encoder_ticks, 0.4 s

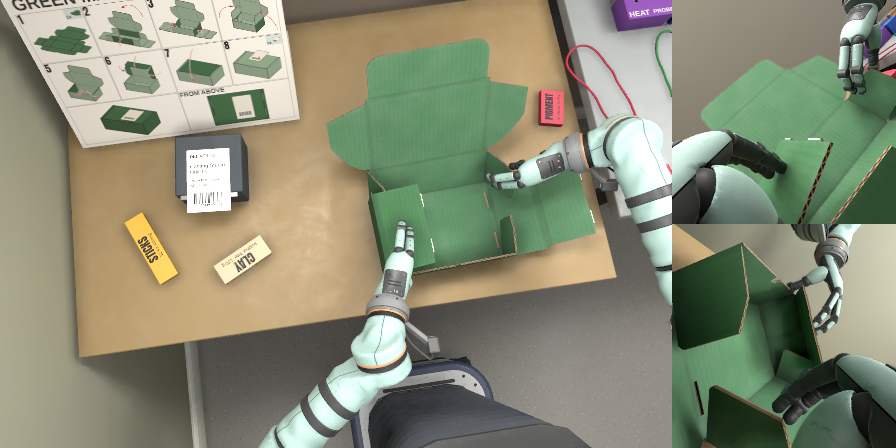R joints 50 23 -15 53 115 -96 -82, 585 -129 895, 35 36 -87, -37 90 22, 36, tips 13 15 104, 18 63 105, 4 64 105. L joints 18 29 -39 119 10 -63 64, 465 74 906, 43 -22 -88, -85 23 -47, 81, tips 11 16 99, 17 -82 106, 3 -90 105. Torso joints 292. Base. Camera 354 203 1810, 20 -3 -98, -15 -99 0
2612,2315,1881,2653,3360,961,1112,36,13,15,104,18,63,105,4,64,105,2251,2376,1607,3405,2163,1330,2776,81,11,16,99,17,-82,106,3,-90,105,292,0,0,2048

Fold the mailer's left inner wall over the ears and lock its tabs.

2598,2324,1883,2676,3357,968,1123,25,13,20,104,18,58,105,4,59,105,2254,2377,1606,3403,2170,1327,2774,75,11,14,100,18,-73,108,3,-90,105,292,0,0,2048
